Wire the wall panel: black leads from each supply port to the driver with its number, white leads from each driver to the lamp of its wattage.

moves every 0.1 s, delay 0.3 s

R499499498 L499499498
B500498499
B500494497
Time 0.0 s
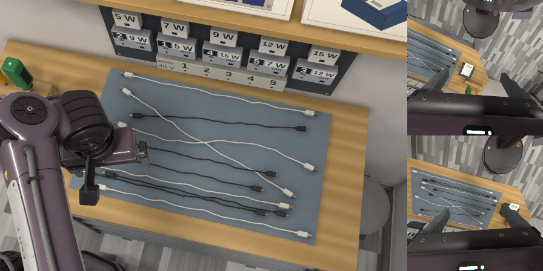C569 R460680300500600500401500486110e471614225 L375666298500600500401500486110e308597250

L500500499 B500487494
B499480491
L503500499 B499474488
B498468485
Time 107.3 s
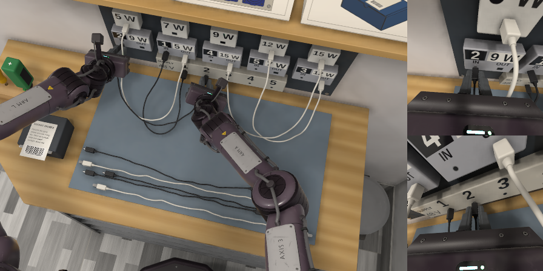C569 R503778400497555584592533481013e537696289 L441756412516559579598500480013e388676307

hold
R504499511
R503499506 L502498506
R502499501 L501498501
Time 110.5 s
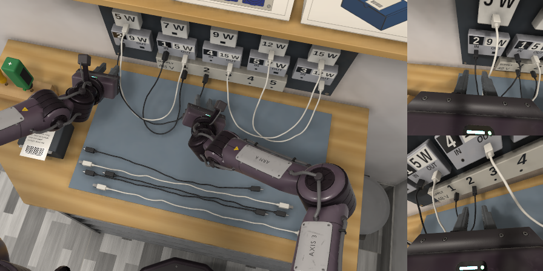C569 R500770374497554584592534481027e563685287 L435748388516558580598499480027e367669291

R522503469497512497500 L489514478500484501500
R525504471497514496500 L490516480500483501500
R526504472497515496500 L489516481500482500500
R526504471497515497500 L488515481500482500500
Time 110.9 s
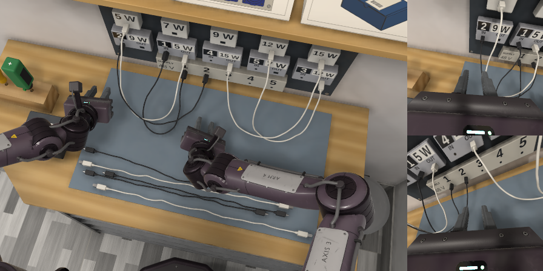C569 R505770358509556582590531469027e570689283 L430751374504558582600499496027e365671287

R526504472497514497500 L489514480500482500500
R525504473497514496500 L489515481500482500500
R523503474497515496500 L490515483500482501500
R522503476497515496500 L490514484500482501500
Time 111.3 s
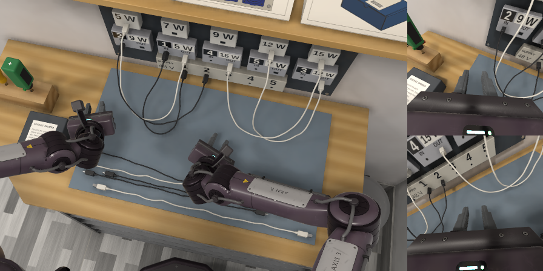C569 R516772345530559575582524449027e575700274 L425759365482558579597500523027e368677290

R521503477497515496500 L490513485500482500500
R521503478497515497500 L490512485500481500500
R521503478497515497535 L491512485500481500535
R520503478497515496500 L491512484500482500500
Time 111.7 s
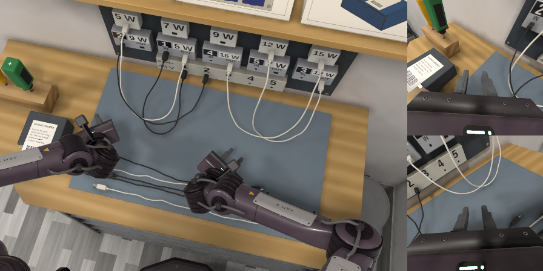C569 R527773335549560563570516430027e576711264 L421765358460558571588500548027e372694287

R519504478497514496500 L492512485501482500500
R518505479497514496500 L493513486501482500500
R515509483497514496500 L494517489500483500500
R510516487497513497500 L496521491500484501500
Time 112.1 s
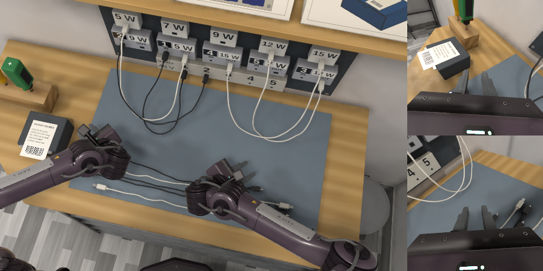C569 R536775325565560547553509416034e575718256 L417771352442558557570500571033e377710279

R506520492497512498500 L498522494500486501500
R502520495498509498500 L499521497500489500500
R500515498499506498500 L500516499500492500500
R500509498 L501509499500495500500
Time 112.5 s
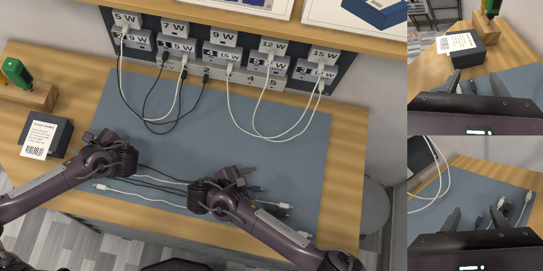C569 R541780319576558530535502406062e569723254 L414780347429557540550500587062e386719278

R500504498500502500500 L501504498
hold
L500499499
hold
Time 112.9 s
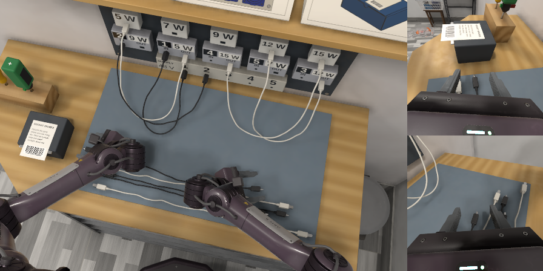C569 R542786318579557522527500404062e565725255 L414786347425558532540501592062e390721279

hold
hold
hold
R501500500
hold
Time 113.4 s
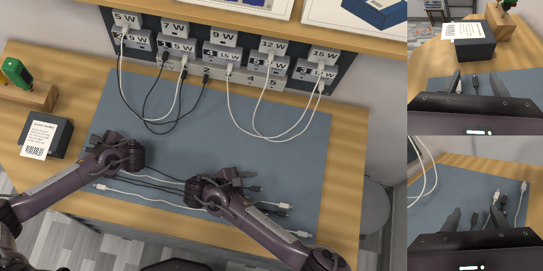C569 R542787318579557522526500403062e565725255 L414786347425558532540501592062e390721279

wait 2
R500501500500500500466 L500501499500499500465
R499503500 L501503499500498500500
R499505500 L502504500501498500500
R499507500 L501506500501497500500
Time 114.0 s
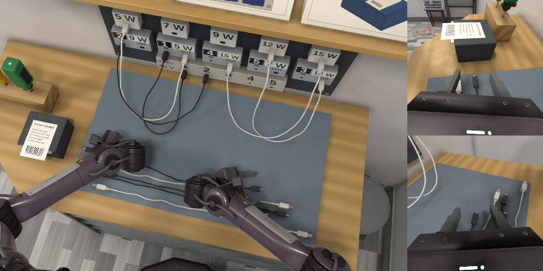C569 R542787319579557521526500403062e565725255 L414787347425558532539501592062e390721279

R499507500 L501507500500497500500
R499507501500501500500 L502506500500497500500
R499508501 L502507500500497500500
R499509500 L501509500500498500500
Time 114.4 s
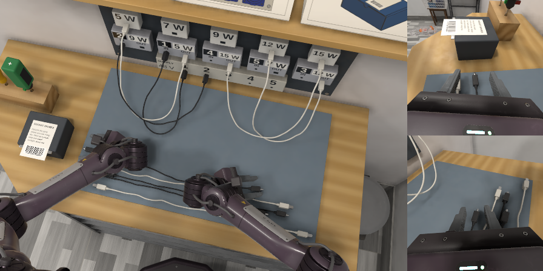C569 R541790319580557521526500403028e563725256 L414790348423557529536500593062e393722280

R500510499 L500510499
R501510499 L500510499
R500508499 L500508499
R500505499 L500505499
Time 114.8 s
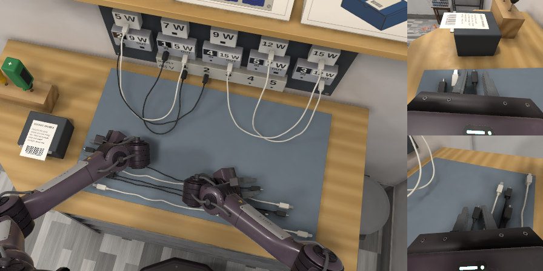C569 R541794320580557521525500403028e561726257 L415794348422557526533500595027e396723281

R500503499
hold
hold
R501501499500500501472 L501500499500499500473
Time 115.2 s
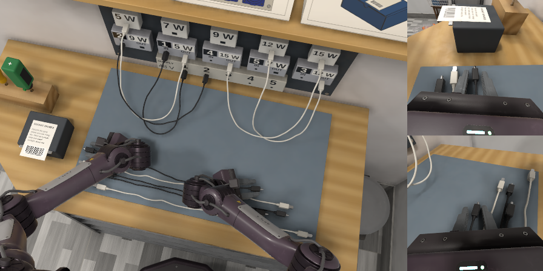C569 R541797320580556521525500403028e560726258 L415797348422557527533500594027e397723282

hold
hold
hold
hold
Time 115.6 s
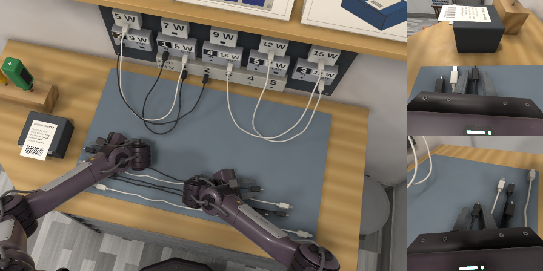C569 R541797320580557521525500403028e560726258 L415797348422557526532500595024e398723282

hold
hold
hold
hold
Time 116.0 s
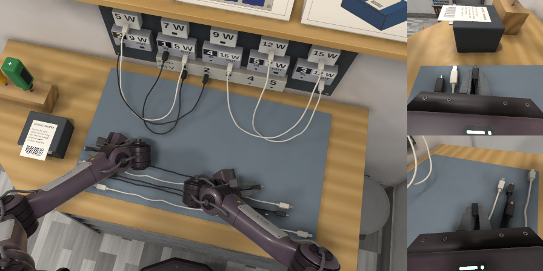C569 R541797320580557521525500403013e560726258 L415797348422557526532500595013e398723282

hold
R500498499500499500500 L500496499500502499500
R499493499500497500500 L501492499500503499500
R498485500500495500500 L502484499501506499500
R497479500500494500500 L505478498502509498500
R498475503500492500500 L510475500502511497500
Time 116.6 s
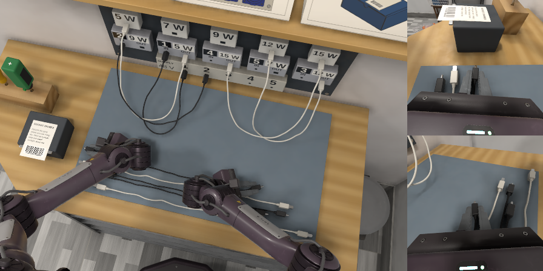C569 R540796320580557521526500404013e561725257 L415796348423558527534500594013e396723281

R498475506500489500500 L515475503502513497500
R498476511500488500500 L521476505502515497500
R499478515500487500500 L526478507502516497500
R499479516500487500500 L529478509502517496500
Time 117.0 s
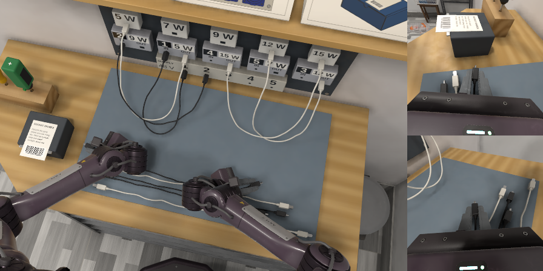C569 R539787321576557530537500407013e567723257 L418786348431560540547496588013e388719280

R499479516500487500500 L530478508502518496500
R498478516500486500500 L530478508502518496500
R499478515501486500500 L531479508503517495500
R501480515501486500500 L534482507503517495500
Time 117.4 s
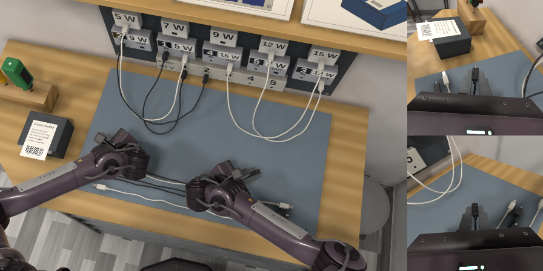C569 R538777328569557545555500416013e573717259 L430777352446562558568490573013e384712284

R504482516500486500500 L537487507502518496500
R508485516500486500500 L543494506502518496500
R512487516500486500500 L549501506502517495500
R515489515500487500500 L553506506502517496500
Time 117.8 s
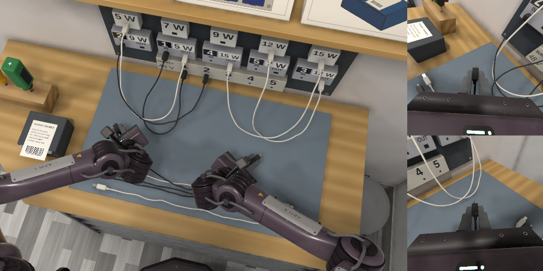C569 R538768335557557559572500430013e581709262 L444769356468562572584483552013e383702293

R516490514500487501500 L555509504502518496500e534480527
R517490514500486501500 L555510504502518496500
R517490514499486500500e514451505 L555510504502518496500
R517490514499486500500 L556510503503518495500
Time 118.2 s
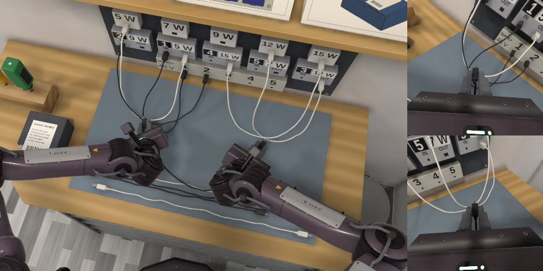C569 R543763343544557570585500447013e589692265 L467770360493561579593476527013e395691307

R517491514500487500500 L555510503502518495500
R517490517500488500500 L550508507502516496500
R516492521500490500500e506490492 L544507512502513497500
R514494527500493500500e503501496 L534505520501509497500
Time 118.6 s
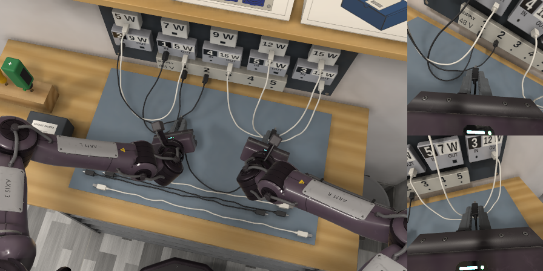C569 R551759350528557577594500466013e595672266 L491775362518557580595470500013e413686314

R513497531500495500500e495501506 L524503527500506498500
R512497535e490502513 L515501533
R512498535e488505515 L510501535
R513499530e489504514 L508500530
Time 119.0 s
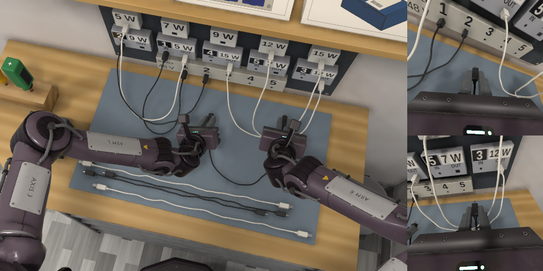C569 R558756361517558580598500479013e596668265 L509777371534554577592466482013e425688314

R514499523 L509498524
R513498516 L508499517
R512497510 L506498512
R508499506 L504499507
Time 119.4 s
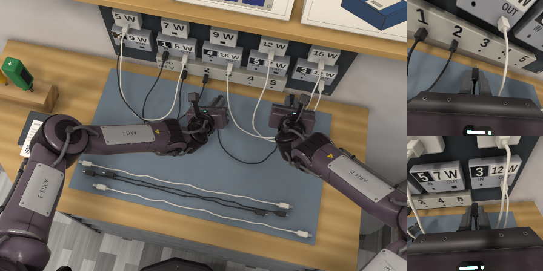C569 R564757376516558580598500481013e592670270 L515778385536554576592466481013e432691313

R504499504 L502499504
hold
hold
hold
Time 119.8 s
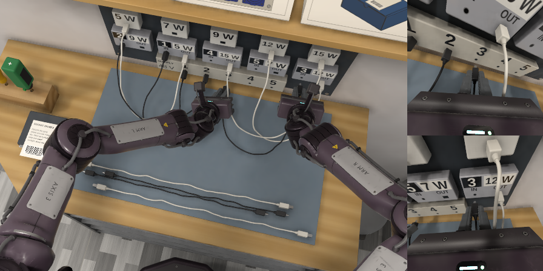C569 R569756381516558580598500480013e591670271 L518778391536554576592466481013e436692312

L499498499
hold
hold
R498498499 L498499499
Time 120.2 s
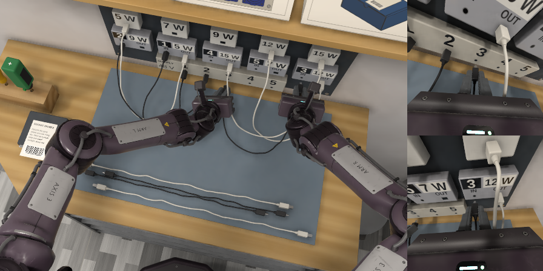C569 R569756381516558580598500480013e591670271 L518778391536554576592466481013e436692312

hold
L497499499
R498499499
hold
L499498499
hold
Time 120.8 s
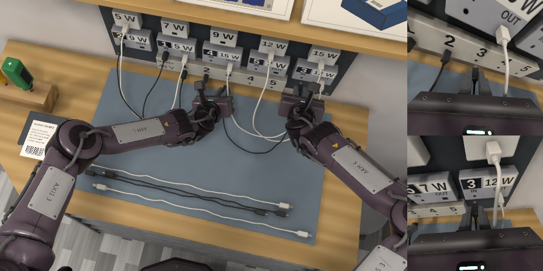C569 R569756381516558580598500480013e591670271 L518778391536554576592466481013e436692312

R500499500 L500499501
R501499504 L501500504
R501499506 L501500505
R501499505 L500499504
R500498504 L499499504
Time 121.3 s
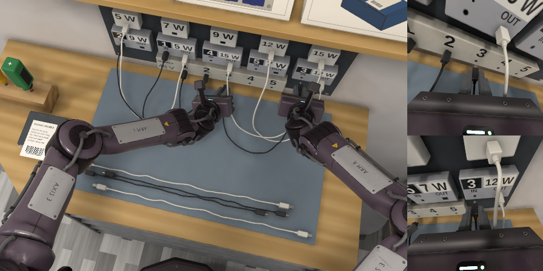C569 R569756381516558580598500480013e591670271 L518778392536554576592466481013e437693312

R499498504 L499499504
R500498504 L500499504
R501499505 L500498505
R501499505 L500498504
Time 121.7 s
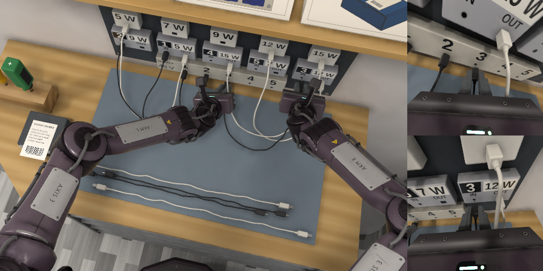C569 R570756384516558580598500480013e589671272 L519778395536554576592466481013e439694311

L500498504
hold
hold
hold
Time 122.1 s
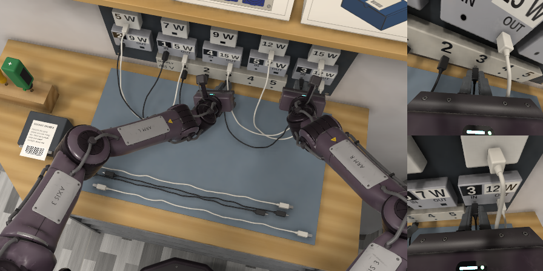C569 R570756385516558580598500481013e588671273 L519778396536555576592466481013e441694311

hold
R501499506 L500498506
R501499509 L501498509
R502499511 L502498511
R503499514 L502498514
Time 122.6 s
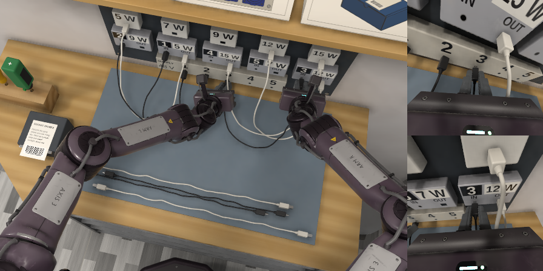C569 R570756386516558580598500481013e588672274 L519778396536555576592466481013e441694310

R503499515 L502499514
R503499514 L502499513
R502499512
L502498512
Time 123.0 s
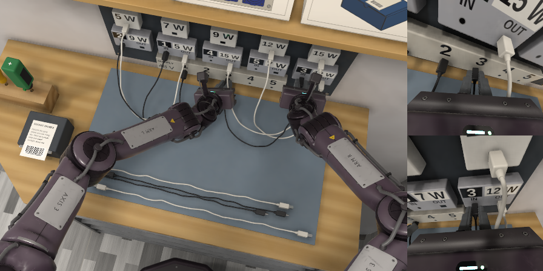C569 R570756387516559579598500481013e586672275 L519778397536555575592466481013e444696309

R501499507 L501498507
R500499502 L500498502
R499499499 L499498499
R499499497 L498498497
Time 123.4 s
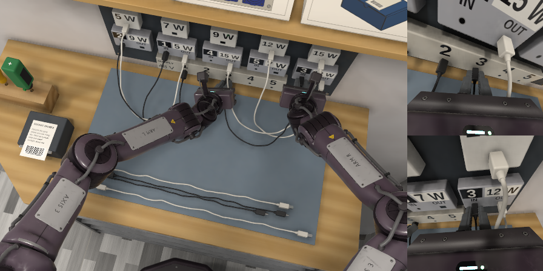C569 R570756387516558580598500481013e587672275 L519778397536555575592466481013e444696309

L498498497
hold
hold
R499499497500500499514 L498498497500500500514
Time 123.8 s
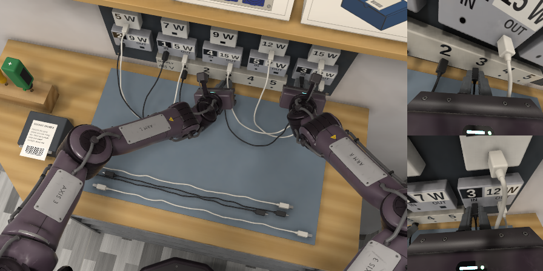C569 R570756387516557580598500480013e588672274 L519778397536554576592466481013e441694311

hold
L498498497
R498499497500500500500
hold
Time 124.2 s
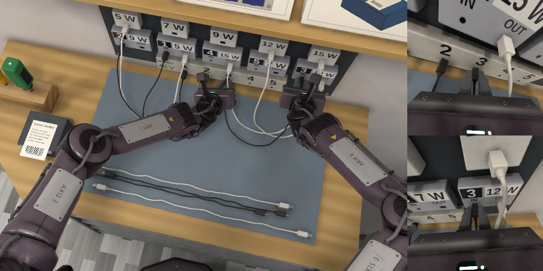C569 R570756387516557580598500480013e588672273 L519778397536554576592466481013e441694311

hold
R499498498 L498498498
R498496496 L497496495
R497492490 L494493490
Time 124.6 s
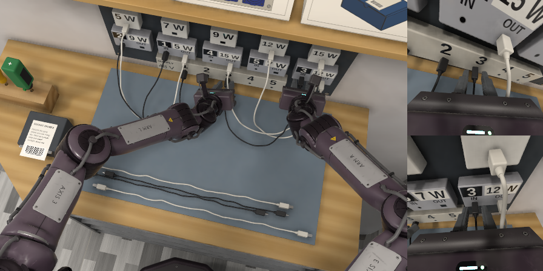C569 R570756386516557580598500480027e588672273 L519778397536554576592466481027e440694311

R495489482 L491490483e488489507
R493487473 L489487474
R492488464 L488486466
R491490457e515491479 L487488459
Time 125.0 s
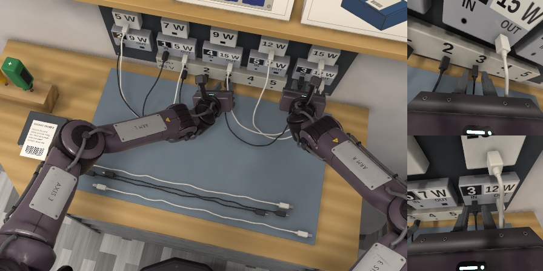C569 R569754382516557580598500480027e591669270 L517776393536554576592466481027e435690313

R489492453e517497474 L486489454
R489495453500502500500e517506472 L482491454500498500500
R490500455500504500500e511507478 L476494458500496501500
R492505460500508500500 L467497465499492503500
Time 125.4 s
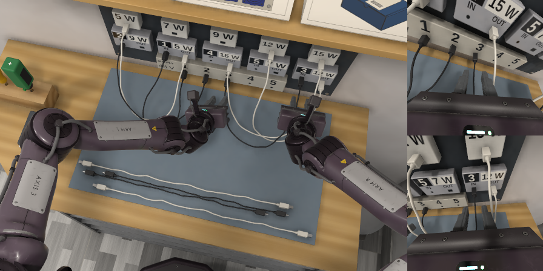C569 R566749364516557580598500480027e600666259 L512770375536554576592466481027e423684316

R494512464500512500500 L458502473499488504500
R495517467500515500500 L451504478499485504500
R495520468500516500500 L447506480498484505500
R496520469500517499500 L446506481498483505500
